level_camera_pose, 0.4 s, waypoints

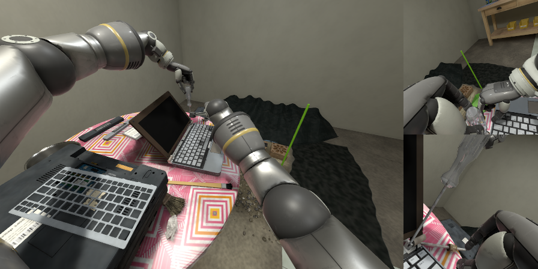R 19 320 543, -12 90 41, 4 -41 91, 7, tips 13 25 105, 13 53 106, 6 37 62, -8 34 55, -18 33 50. L -54 191 533, 21 93 -29, -89 6 -45, 7, tips 12 -25 104, 13 -51 105, 5 -38 52, -9 -36 47, -18 -35 43. Camera 387, 0 61 79, 100 0 0
R505580386488590541504459591007t500500500i500500500m500500500r500500500l500500500 L486548383521593471411506455007t500500500i500500500m500500500r500500500l500500500

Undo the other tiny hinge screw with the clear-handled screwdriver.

Rt500501500 L486548383520593470410505456000t503483495i503518493r500501500l501501501
